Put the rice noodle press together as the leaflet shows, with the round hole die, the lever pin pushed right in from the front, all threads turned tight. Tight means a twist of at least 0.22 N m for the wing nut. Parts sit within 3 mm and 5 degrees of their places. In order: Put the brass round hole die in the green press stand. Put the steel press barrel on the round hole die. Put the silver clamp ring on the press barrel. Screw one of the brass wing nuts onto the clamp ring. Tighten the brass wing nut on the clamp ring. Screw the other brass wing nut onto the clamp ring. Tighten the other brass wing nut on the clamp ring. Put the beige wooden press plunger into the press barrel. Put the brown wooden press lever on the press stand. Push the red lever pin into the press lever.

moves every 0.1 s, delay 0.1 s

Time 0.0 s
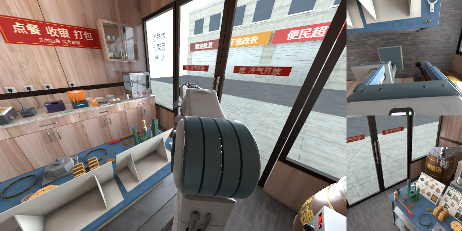C525 R517587370500600501574499567110e513529281 E458524

hold
R500498500
R500492500e500492500
R500484500e500483500
R500477500e500477500
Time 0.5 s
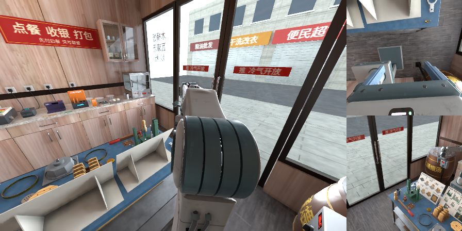C525 R517586370500600501574499567110e513530281 E458524

R500473500e500477500
R500472500e500478500
R500476500e500478500
R500478500e500478500
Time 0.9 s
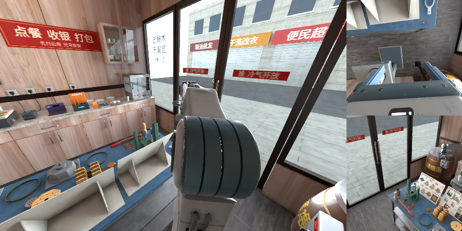C525 R517585370500600501574499567110e513530281 E458524

R500479500e500478500
R500479500e500478500
R500479500e500478500
R500479500e500478500
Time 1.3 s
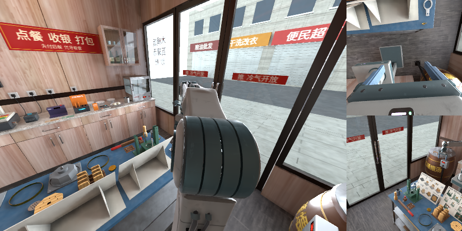C525 R517585370500600501574499567110e513531281 E458524

R500483500e500478500
R500490500e500484500
hold
hold
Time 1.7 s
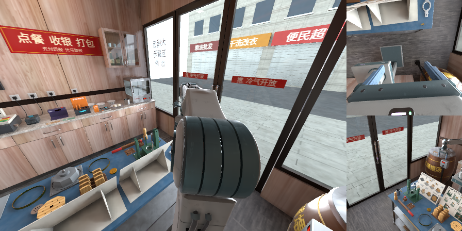C525 R517587370500600501574499567110e513530281 E458524

hold
hold
hold
B502500500
B511500500
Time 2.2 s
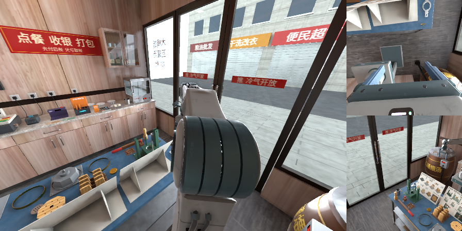C525 R517587370500600501574499567110e513529281 E458524

B526500500
B542500500
B552500500
B554500501
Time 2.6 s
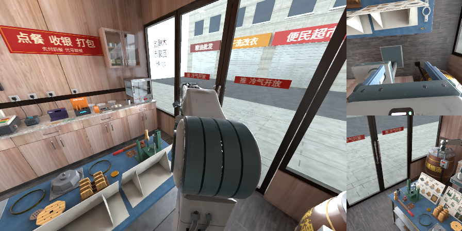C525 R517587370500600501574499567110e514529279 E458524

B547500501
B534500501
B517500500
hold
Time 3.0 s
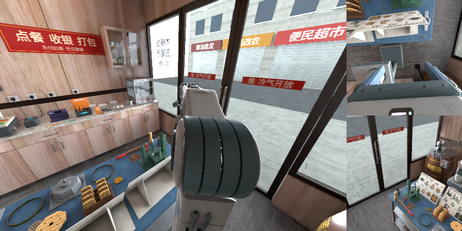C525 R517587370500600501574499567110e514529280 E458524

hold
hold
hold
hold
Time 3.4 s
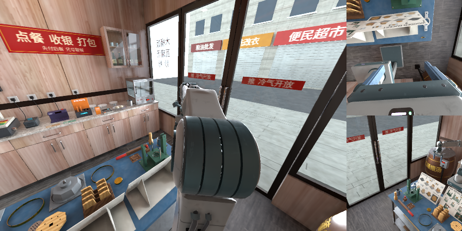C525 R517587370500600501574499567110e513529281 E458524

hold
hold
hold
R490508502500504500500
R478517505500509500495
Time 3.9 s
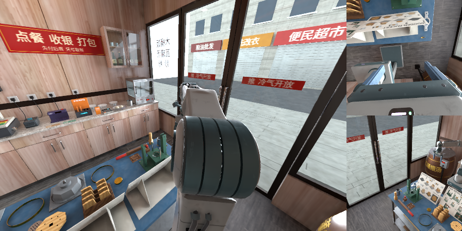C525 R517587370500600501574499567110e513529281 E458524

R464527508500514500500
R456533511500518500500
R452537511500519500500
R450538512499520500494
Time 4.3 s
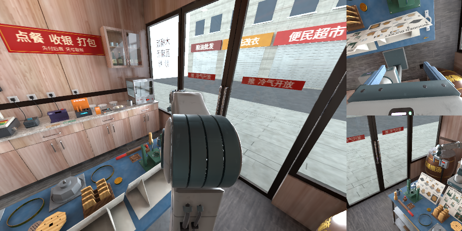C525 R504596373500600501585499553105e508529285 E458524

R449538512500520500500
R449538512500521500497
R449538511500520500500
R449538511500520500497
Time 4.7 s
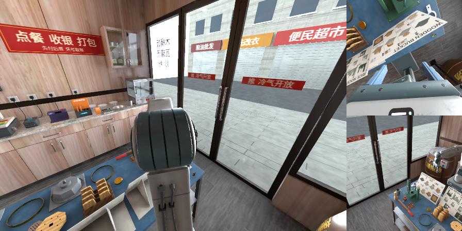C525 R484612378501600500596499527096e495531293 E458524

R449538512500520500500
R450538512500521501497e455517520
R450538512501521501500
R449538512501520500497
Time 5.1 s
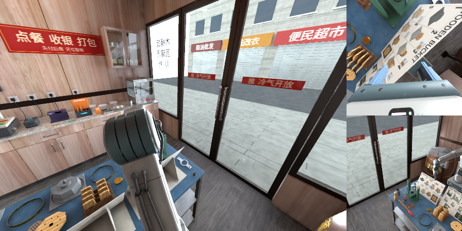C525 R463628383501600499600499498090e477537302 E458524

R449538512500520500500
R449538512500520500497
R450538512500520500500
R450538511500520501497
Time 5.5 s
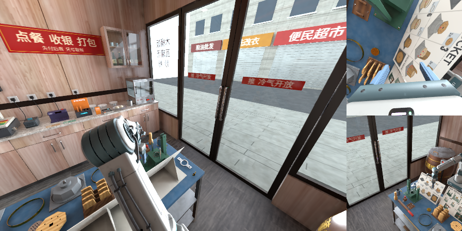C525 R443644388501600500595499469084e459547310 E458524

R449538512500520501500
R449538513501521500497
R449538512501521500500
R450538512500520500497
